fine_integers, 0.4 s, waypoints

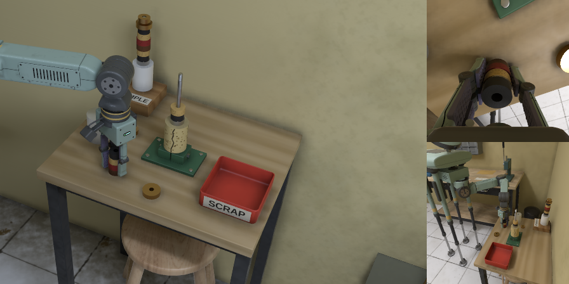R 641 5 24, 0 0 -100, -19 -98 -1, 35. Camera -56 -686 920, 66 41 -64, 59 -80 10
64147,469,2376,-31225,2972,-31,3465

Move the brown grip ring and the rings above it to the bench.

64239,434,2276,-31232,2977,-28,4586
